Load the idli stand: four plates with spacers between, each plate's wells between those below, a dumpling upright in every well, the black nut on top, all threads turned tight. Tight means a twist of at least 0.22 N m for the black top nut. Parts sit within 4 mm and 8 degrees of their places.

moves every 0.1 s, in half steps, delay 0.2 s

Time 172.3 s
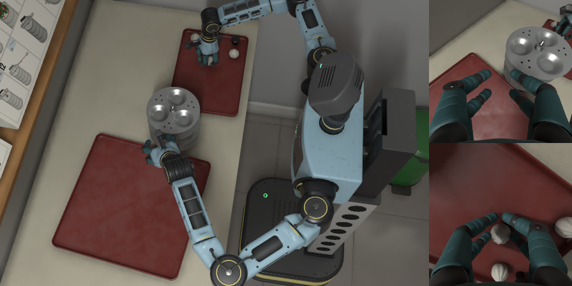C564 R499900535492600497462500592004t519489631i519510631m481523631r481477632e577823541 L463855423467567567589500545028t519522631i519478631m481477631r481523631e516824318

Rt500502499i500496498m500494499r500507498
Rm500494498
R502494499t500501498
R502486499
R500462496500504500500
R497432490500508500500
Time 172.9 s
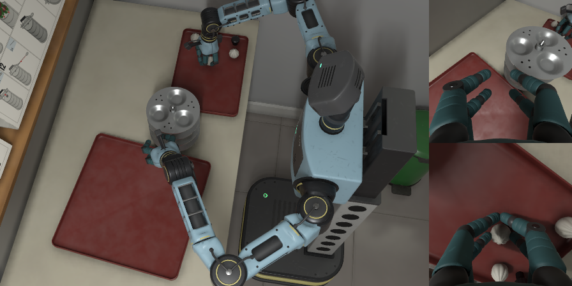C564 R499900535492600497462500592000t519493631i519506631m481523631r481478631e577823541 L463855423467567566589500545028t519522631i519478631m481477631r481523631e516824318

R486406466500524500500m500495499
R473390437500544500500
R460382407500564500500
R451378389500578500500
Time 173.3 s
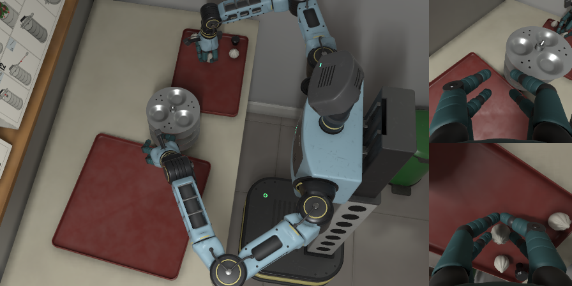C564 R499892533492600497466500594000t519493630i519506630m481522631r481478631e578822541 L463855423467567566589500545028t519522631i519478631m481477631r481523631e516824318

R448380380500584500500e414468475
R445382374500588500500
R443386368500590500500
R441394365500592500500
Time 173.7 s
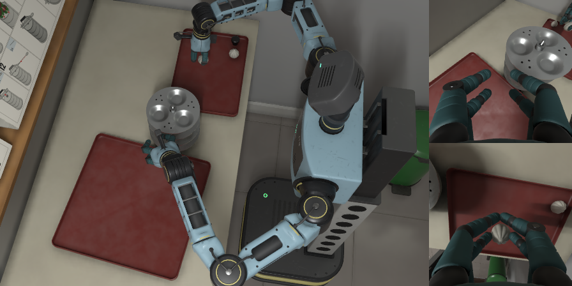C564 R491873518491600500503500600000t519493630i519506630m481522631r481478631e570819540 L463855423467567566589500545028t519522631i519478631m481477631r481523631e516824318

R438408360500594500500
R436424352500594500500
R443462364500580500500
R455508384500560500500
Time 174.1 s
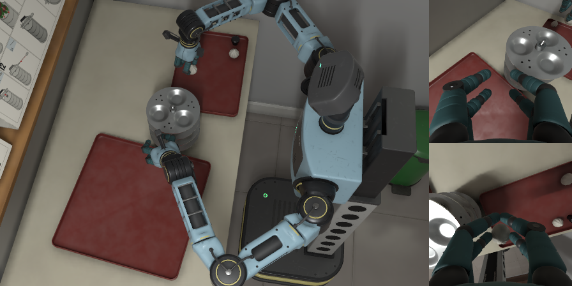C564 R482856497493600504550500587000t519493630i519506630m481522631r481478631e552812532 L463855423467567566589500545028t519522631i519478631m481477631r481523631e516824318

R473542421500536500500
R486554454
R496544482499508503500
hold
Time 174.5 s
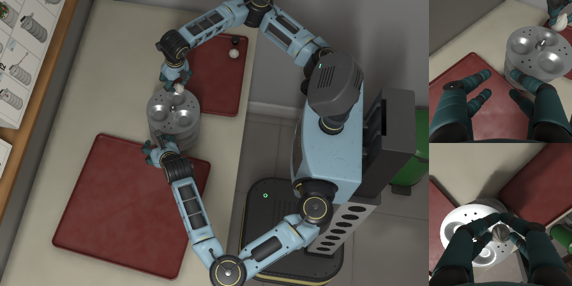C564 R474854478496600507578499562000t519493630i519506630m481522631r481479631e537810519 L463855422467567566589500545028t519522631i519478631m481477631r481523631e516824318

hold
hold
hold
hold
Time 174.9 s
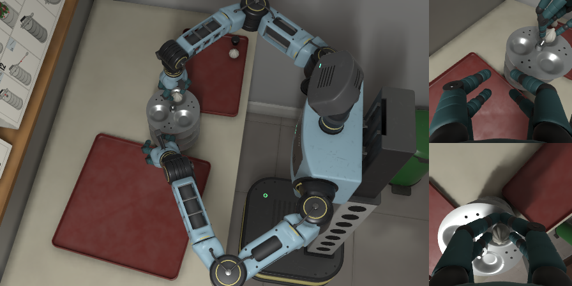C564 R473859475495600507581500559000t519493630i519506630m481522631r481479631e536812518 L463855423467567566589500545028t519522631i519478631m481477631r481523631e516824318

hold
R502502499
R502506499i500498499
R502504499t500496500i500503499m500498499r500502499
R501496502t500487501i500514501m500502500r500497500
R502470508500502500500t500483501i500520501m500505500r500494500
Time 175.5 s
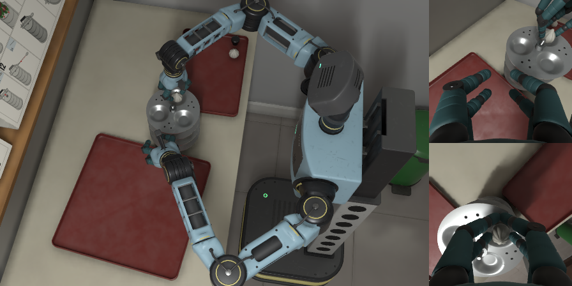C564 R473860475495600507580500559000t519493630i519506630m481522631r481479631e536812518 L463855422467567566589500545028t519522631i519478631m481477631r481523631e516824318

R505448520500510500500t500484501i500518501m500505501
R515458556500544500500t500491500m500504500
R525486595500582500500e540490539
R533524623500614500500
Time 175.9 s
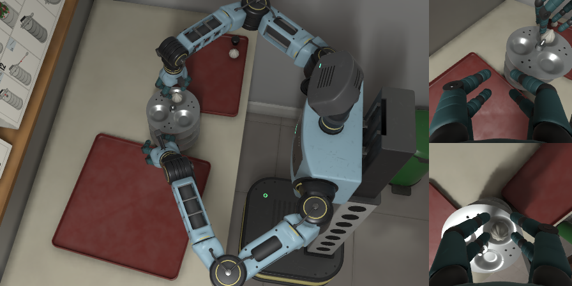C564 R473856477495600507582500557033t519475631i519524631m481526631r481474631e537811518 L463855422467567566589500545028t519522631i519478631m481477631r481523631e516824318

R534548636500630500500
R535562638502636499500
R535568638502638499500
R535568638502640499500
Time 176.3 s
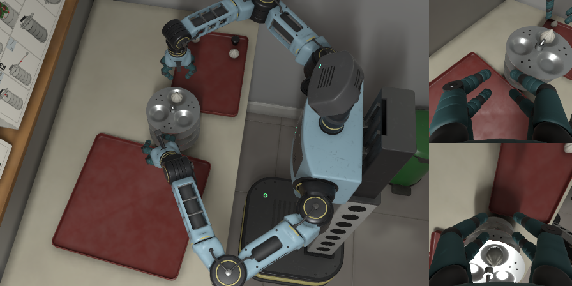C564 R477859496500600508600500501039t519473631i519528631m481528631r481473631e544811526 L463855423467567566589500545028t519522631i519478631m481477631r481523631e516824318

R536568637502640499500
R536568637502640499500
R536566637502640499500
R537568639503640501500
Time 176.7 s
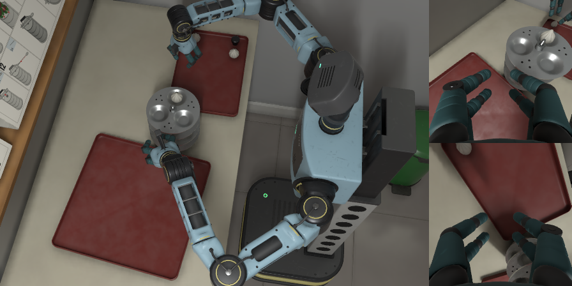C564 R483870517506600506573499432039t519473631i519528631m481528631r481473631e553816532 L463855423467567566589500545028t519522631i519478631m481477631r481523631e516824318

R537568639503640501500
R536566637503638501500
R534564634503634501500e507516503
R530554615503616501500
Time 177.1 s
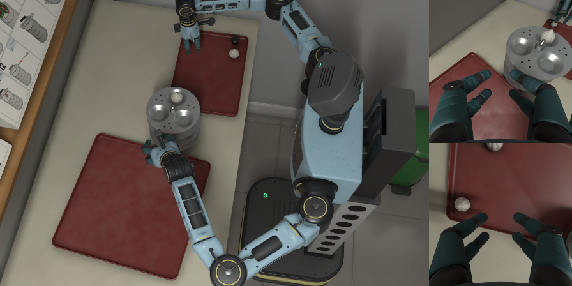C564 R487880537509600501514499401039t519473631i519528631m481528631r481473631e559820536 L463855423467567566589500545028t519522631i519478631m481477631r481523631e516824318

R526544592503594501500
R516526558503560501500
R509512530503532501500
hold
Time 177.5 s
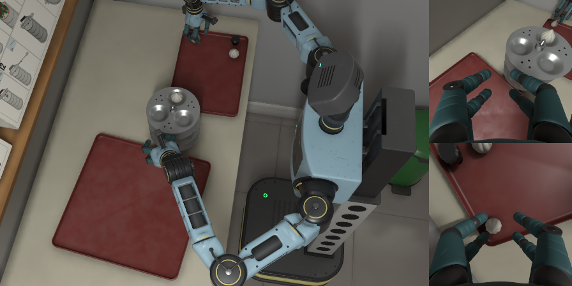C564 R492890558508600495445500416039t519473631i519528631m481528631r481473631e560822536 L463855423467567566589500545028t519522631i519478631m481477631r481523631e516824318

hold
hold
hold
hold
hold
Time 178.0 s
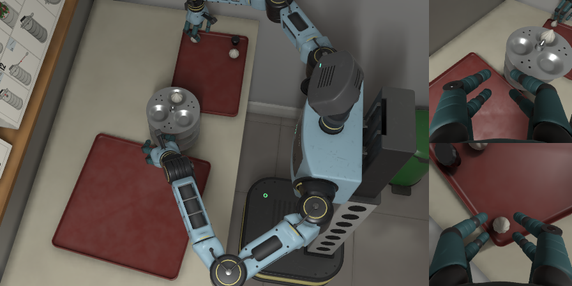C564 R493891560507600495438500422039t519473631i519528631m481528631r481473631e560823536 L463855423467567566589500545028t519522631i519478631m481477631r481523631e516824318

R501496495
hold
hold
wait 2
R502516499
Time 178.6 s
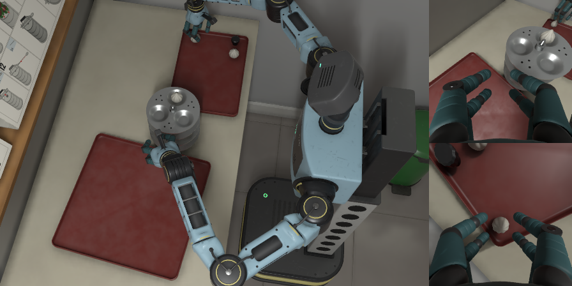C564 R493891560507600495438500421039t519473631i519528631m481528631r481473631e560823536 L463855423467567566589500545028t519522631i519478631m481477631r481523631e516824318

R503534498t500505500i500495500m500495500r500505500
R503550498
R502550496t500505500i500495500
R502536499t500505500i500495500m500496500r500505500
Rt500505500i500495500m500496500r500505500
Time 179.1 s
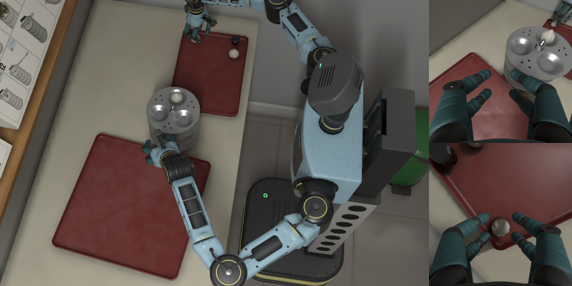C564 R493894560507600495438500421034t519475631i519526631m481526631r481475631e559825535 L463855423467567566589500545028t519522631i519478631m481477631r481523631e516824318

Rt500505500i500495500m500501500r500499500
Rt500505500i500495500r500499500
Rt500505500i500495500
Rt500505500i500495500
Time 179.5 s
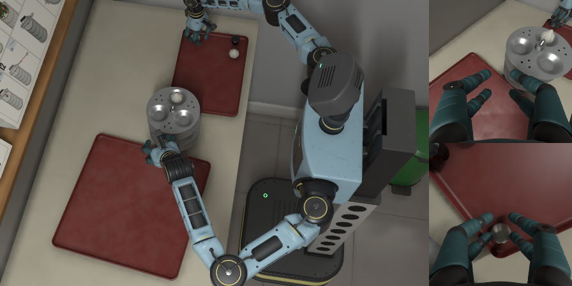C564 R493899560507600495438500422021t519482631i519519631m481523631r481478631e558826535 L463855423467567566589500545028t519522631i519478631m481477631r481523631e516824318

Rt500505500i500495500
Rt500505500i500495500
Rt500505500i500495500
Rt500505500i500495500
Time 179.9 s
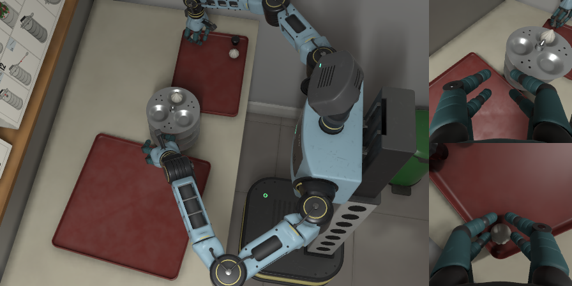C564 R493900560507600495438500421009t519488631i519513631m481524631r481476631e558826535 L463855423467567566589500545028t519522631i519478631m481477631r481523631e516824318

Rt500505500i500495500
Rt500501500i500499500m500499500r500501500
Rt500503498i500495497m500494499r500507498
Rt500504497i500492496m500491498r500509498
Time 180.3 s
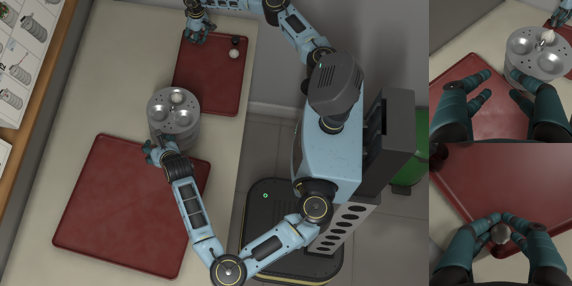C564 R493900560507600495438500421000t519494632i519508632m481524631r481476631e558826535 L463855423467567566589500545028t519522631i519478631m481477631r481523631e516824318

Rt500505497i500491496m500491498r500510498
Rt500503499i500496498m500495499r500505499
Rr500505499
hold
Rt500502499
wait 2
R502490496
R502476496
R503450489
R502426476500498500500
R499412437500492500500
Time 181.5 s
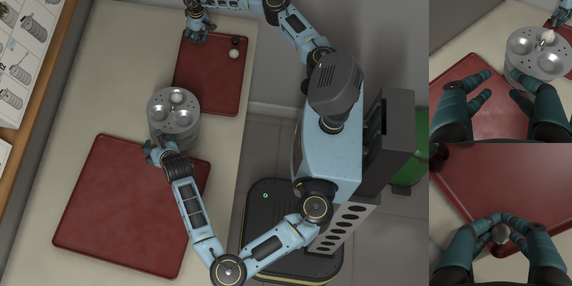C564 R493899560507600495438501421000t519495631i519507630m481523631r481479631e558826535 L463855423467567566589500545028t519522631i519478631m481477631r481523631e516824318

R497408399500486500500t500502499
R496410367500482500500i500496499
R495414349499480498500
R495416342497480499500
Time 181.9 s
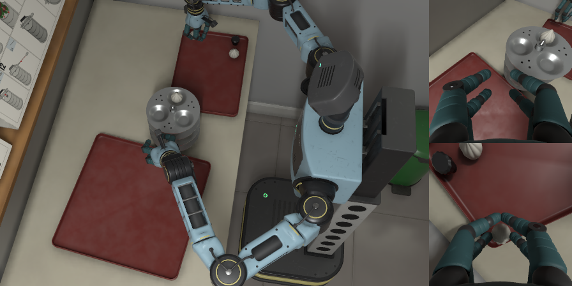C564 R492887553507600496441501419000t519494631i519507630m481523631r481479631e563822537 L463855423467567566589500545028t519522631i519478631m481477631r481523631e516824318

R496418339497478499500e480474491
R495418337497478499500i500497498
R496418336499478498500t500502499
R495420334499478498500
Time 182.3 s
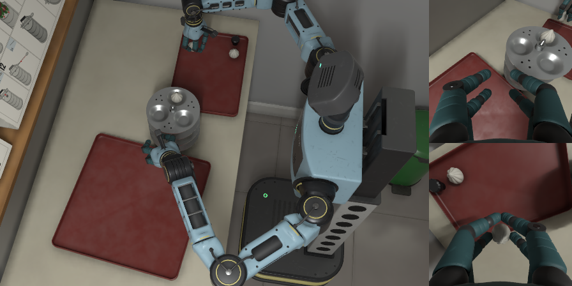C564 R491874529507600496450500414000t519494631i519507631m481523631r481479631e564818538 L463855423467567566589500545028t519522631i519478631m481477631r481523631e516824318

R495424334499480498500
R494430333499480498500
R495438330497478499500
R495446325497478499500
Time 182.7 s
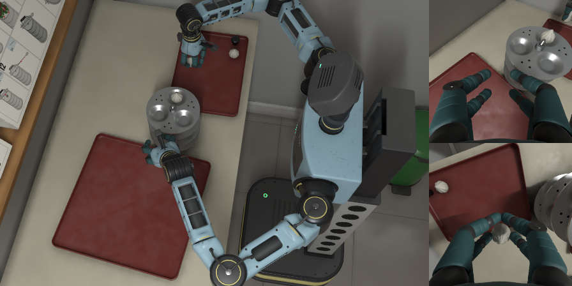C564 R491863507508600497459501409000t519494630i519508630m481523631r481479631e557814534 L463855423467567566589500545028t519522631i519478631m481477631r481523631e516824318

R494456324497478499500e411470423
R494466321497478499500
R494480328497480499500
R491510358498482501500
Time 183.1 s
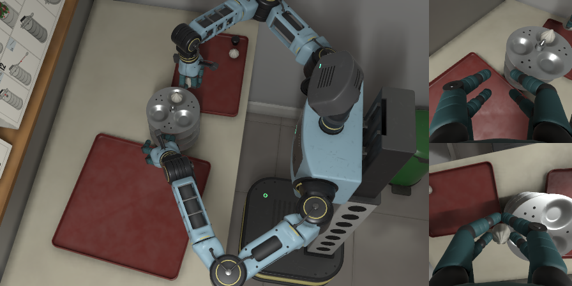C564 R489852477508600498471501404000t519495630i519508630m481523631r481479631e544810525 L463855423467567566589500545028t519522631i519478631m481477631r481523631e516824318

R487540398498486501500
R489556443
R493556476
R498538492
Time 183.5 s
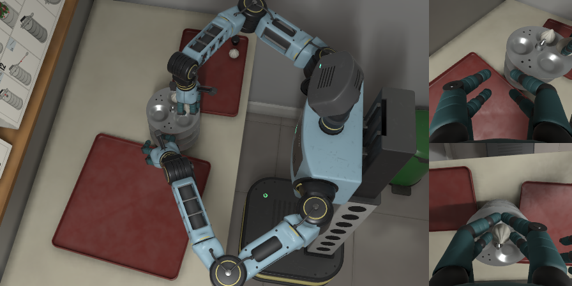C564 R488852453509600499481501402000t519495630i519508630m481523631r481479631e532808512 L463855422467567566589500545028t519522631i519478631m481477631r481523631e516824318

hold
hold
R503502501
hold
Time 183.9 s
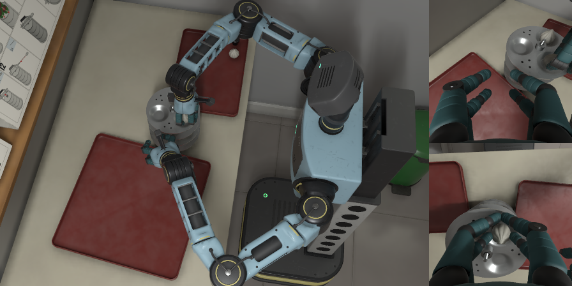C564 R487859450509600499483500402000t519495630i519508630m481523631r481479631e530811510 L463855422467567566589500545028t519522631i519478631m481477631r481523631e516824318

hold
hold
R503502501
R503504501t500501499
Rt500495500i500503500m500498499r500502499
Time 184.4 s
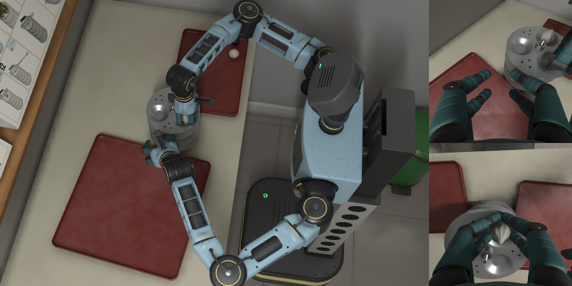C564 R487860450509600499483500402000t519495630i519508630m481523631r481479631e531811510 L463855422467567566589500545028t519522631i519478631m481477631r481523631e516824318

R503496501t500485501i500513501m500502500r500497500
R506470499500498500500t500479501i500520501m500505500r500494500
R513446502500492500500r500494500
R526438527500458500500
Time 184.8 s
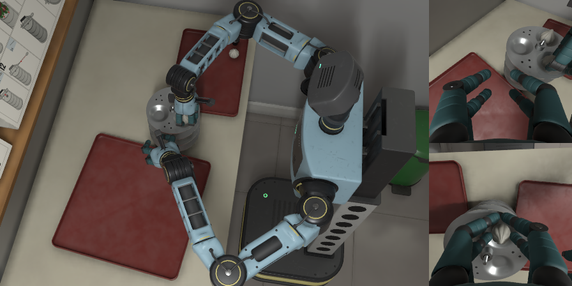C564 R487860450509600499483500402006t519489631i519511630m481523631r481478631e531811510 L463855422467567566589500545028t519522631i519478631m481477631r481523631e516824318

R539448561500422500500r500498500
R547472593500390500500
R549494611500372500500
R548512618501364497500
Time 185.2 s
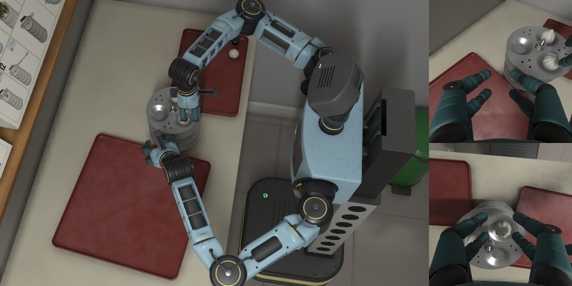C564 R489852453508600500500500400039t519472631i519527631m481527631r481472631e533808513 L463855422467567566589500545028t519522631i519478631m481477631r481523631e516824318

R548524618502362499500
R549532615502362499500
R548538614502362499500
R548544614502362499500e604522563
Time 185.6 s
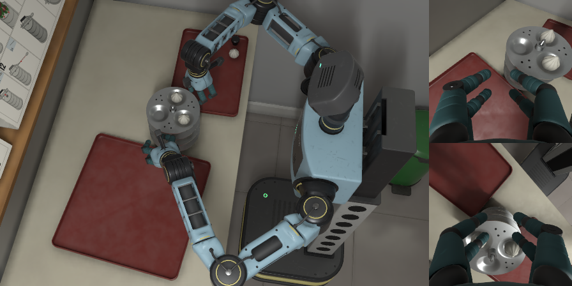C564 R496852471506600505565500424039t519472631i519528631m481527631r481472631e543811525 L463855423467567566589500545028t519522631i519478631m481477631r481523631e516824318

R547550612502362499500e608518554
R546554610502362499500
R545558608502362499500
R544560607502362499500
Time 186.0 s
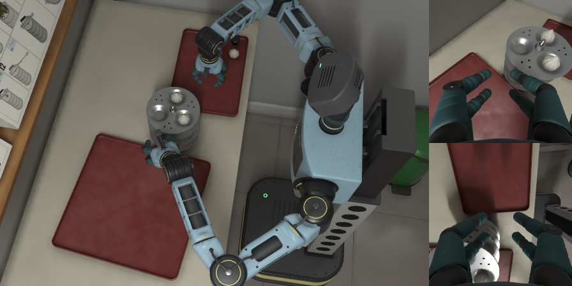C564 R503859490501600508599500489039t519472631i519528631m481528631r481472631e559815536 L463855423467567566589500545028t519522631i519478631m481477631r481523631e516824318

R544564607500362500500
R544564607501362502500
R544566607501362502500
R544564607501360502500
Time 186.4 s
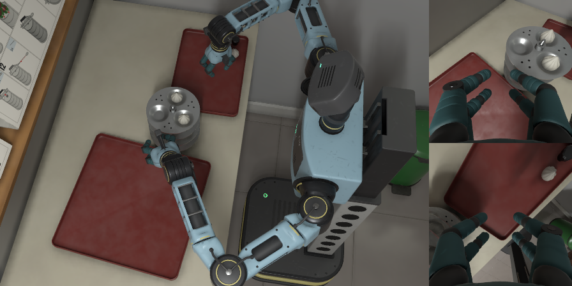C564 R510869507495600506580500560039t519472631i519528631m481528631r481472631e578818542 L463855423467567566589500545028t519522631i519478631m481477631r481523631e516824318

R544564607501360502500
R544564607501362502500
R542564603501366502500
R537556592501380502500
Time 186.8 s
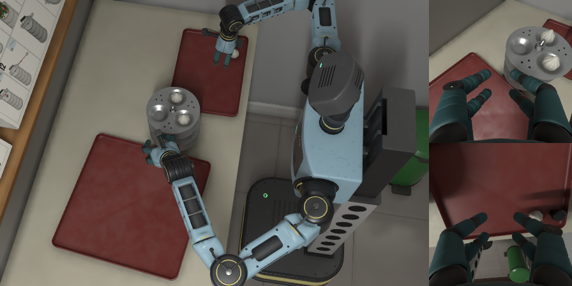C564 R516879524492600501518501598039t519472631i519528631m481528631r481472631e594819542 L463855423467567566589500545028t519522631i519478631m481477631r481523631e516824318

R531544575501402502500e515504498
R522528548503436501500e506504499
R512514523e500504500
R504504507503486501500e497502502
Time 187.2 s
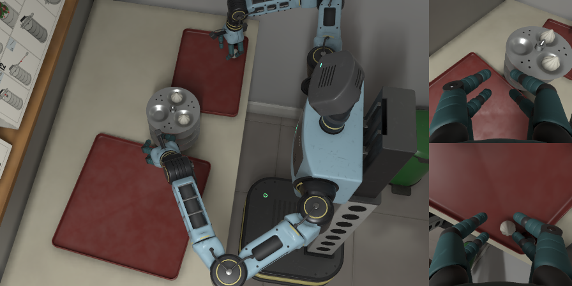C564 R521888538492600496458501591039t519472631i519528631m481528631r481472631e601818541 L463855423467567566589500545028t519522631i519478631m481477631r481523631e516824318

Re497502502
R501498497500498500500
hold
hold
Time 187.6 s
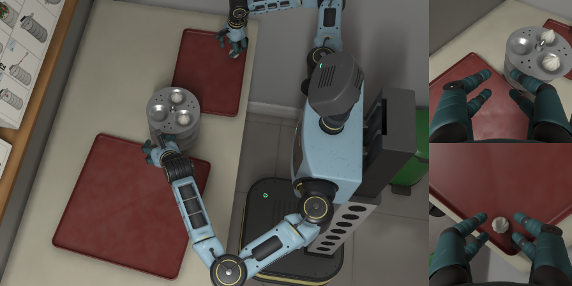C564 R523891543493600495440500580039t519472631i519528631m481528631r481472631e601819541 L463855423467567566589500545028t519522631i519478631m481477631r481523631e516824318

hold
R502516499
R502534499t500505500i500495500m500495500r500505500
R503550498
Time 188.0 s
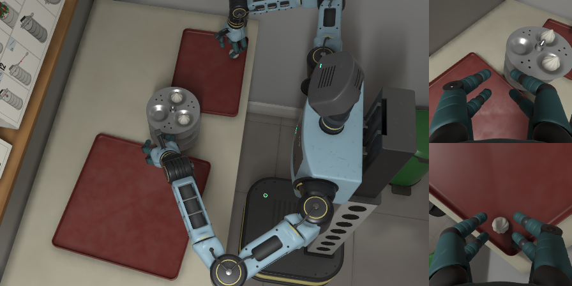C564 R523891542493600495440500580039t519472631i519528631m481528631r481472631e601819541 L463855423467567566589500545028t519522631i519478631m481477631r481523631e516824318

R502550496t500505500i500495500
R502536496t500505500i500495500m500496500r500505500
Rt500505500i500495500m500496500r500504500
Rt500505500i500495500m500501500r500499500
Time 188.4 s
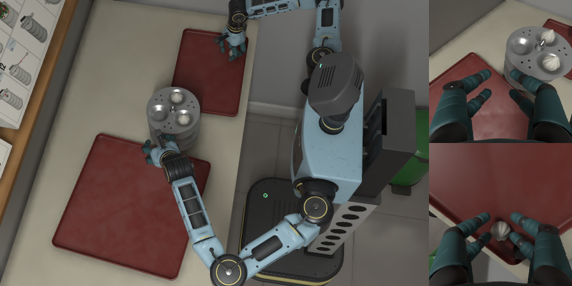C564 R523897542494600495440500580030t519477631i519524631m481523631r481477631e600819541 L463855423467567566589500545028t519522631i519478631m481477631r481523631e516824318

Rt500505500i500495500r500499500
Rt500505500i500495500
Rt500505500i500495500
Rt500505500i500495500
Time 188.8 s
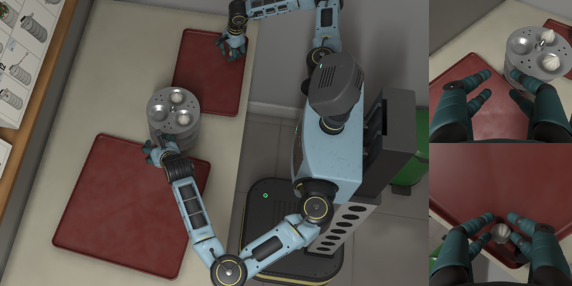C564 R523900542493600495439500580017t519484631i519517631m481524631r481477631e599819541 L463855423467567566589500545028t519522631i519478631m481477631r481523631e516824318

Rt500505500i500495500
Rt500505500i500495500
Rt500505500i500495500
Rt500505500i500495500
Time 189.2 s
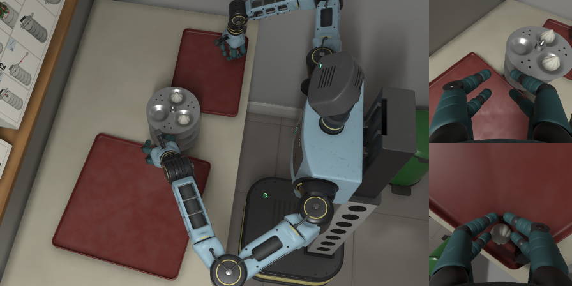C564 R523900542493600495439500580005t519490631i519512631m481524631r481476631e599820541 L463855423467567566589500545028t519522631i519478631m481477631r481523631e516824318

Ri500495500
Rt500502498i500496498m500495499r500505499
R502500499t500502498i500496497
Rr500505499
hold
R502500499
hold
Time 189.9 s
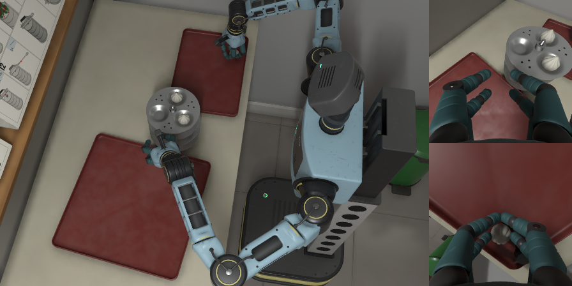C564 R523900542493600495440500580000t519494631i519507631m481523631r481477631e599819541 L463855423467567566589500545028t519522631i519478631m481477631r481523631e516824318

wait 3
R500490500
R499478498
R493450492
R484424482
R456410454
R428408427500502500500
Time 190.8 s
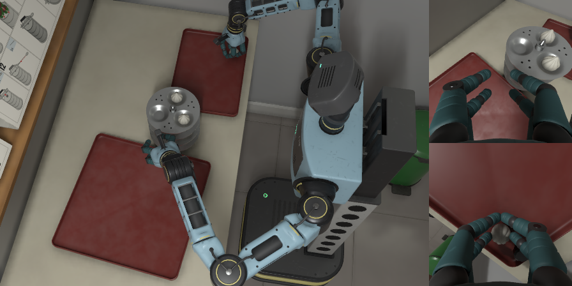C564 R523897542493600495440500580000t519494630i519507630m481523631r481478631e599819541 L463855423467567566589500545028t519522631i519478631m481477631r481523631e516824318

R401412403
R390416392e383500503
R387418386500502500500e370492495 L501500497e499494498
R386418385
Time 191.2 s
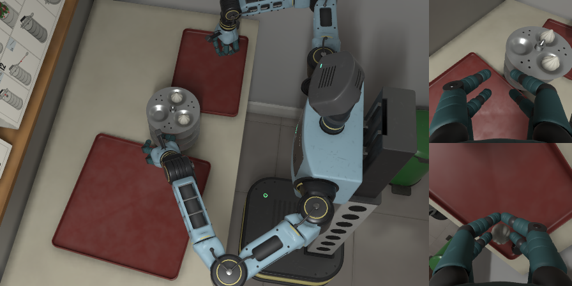C564 R513883533493600495440500580000t519494630i519507630m481523631r481478631e593820542 L463855423467567566589500545028t519522631i519478631m481477631r481523631e516824318

R386418385501504502500
R384418386
R386422382
R389424378
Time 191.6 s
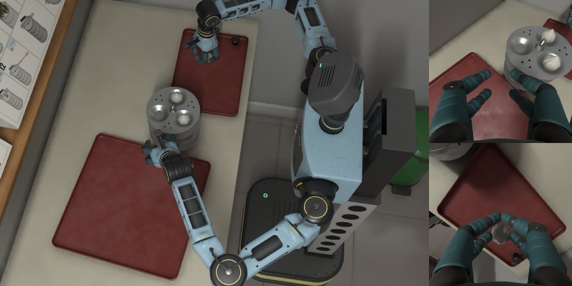C564 R495871516494600495441500581000t519494630i519507630m481523631r481478631e572818540 L463855423467567566589500545028t519522631i519478631m481477631r481523631e516823318

R393430371501502502500
R398436363
R405446354
R414456346499502503500
